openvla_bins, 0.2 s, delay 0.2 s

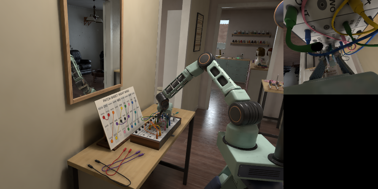R 196 166 1505, 23 49 84, -93 -13 34, 11. Base. Camera 1450, 3 -96 -28

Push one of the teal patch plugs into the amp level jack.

128 130 129 128 128 128 9 128 128 128
